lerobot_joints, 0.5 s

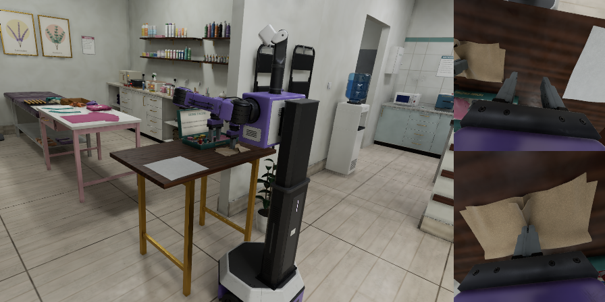R joints 97 44 59 111 -73 -76 92, 445 -166 22, 0 0 -100, 7 100 0, 2. L joints 99 29 76 111 -58 -93 106, 420 41 123, 0 0 -100, 5 100 0, 49. Torso joints 769. Base. Camera -735 1213 579, 63 -71 -31, -73 -68 7
{"right_j1.pos": 97.3, "right_j2.pos": 43.9, "right_j3.pos": 59.3, "right_j4.pos": 110.7, "right_j5.pos": -73.1, "right_j6.pos": -76.0, "right_j7.pos": 91.7, "right_grip.pos": 2, "left_j1.pos": 99.0, "left_j2.pos": 28.6, "left_j3.pos": 75.8, "left_j4.pos": 110.5, "left_j5.pos": -58.4, "left_j6.pos": -93.2, "left_j7.pos": 105.6, "left_grip.pos": 52, "t1.pos": 768.9, "forward.pos": 0.0, "left.pos": 0.0, "turn_left.pos": 0.0}

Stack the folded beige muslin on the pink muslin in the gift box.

{"right_j1.pos": 96.9, "right_j2.pos": 43.6, "right_j3.pos": 59.0, "right_j4.pos": 110.3, "right_j5.pos": -73.7, "right_j6.pos": -75.3, "right_j7.pos": 91.6, "right_grip.pos": 32, "left_j1.pos": 99.0, "left_j2.pos": 28.6, "left_j3.pos": 75.8, "left_j4.pos": 110.5, "left_j5.pos": -58.4, "left_j6.pos": -93.1, "left_j7.pos": 105.6, "left_grip.pos": 52, "t1.pos": 768.9, "forward.pos": 0.2, "left.pos": 0.0, "turn_left.pos": 0.0}
